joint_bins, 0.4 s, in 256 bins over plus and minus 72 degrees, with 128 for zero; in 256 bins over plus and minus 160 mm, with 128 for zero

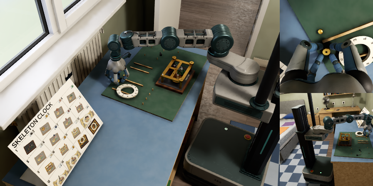R joints 13 -41 82 20 0 77 -88, 723 224 28, -1 0 -100, -43 90 1, 35, tips 0 -27 157, 27 0 157, 0 27 157, -27 0 157. Torso joints 532. Base. Camera -13 1253 1139, 35 -62 -70, -87 -49 0

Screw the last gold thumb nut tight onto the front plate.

128 128 128 128 128 128 128 47 128 132 128 124 128 128 128 123 128 131 128 128 128 128 128 128
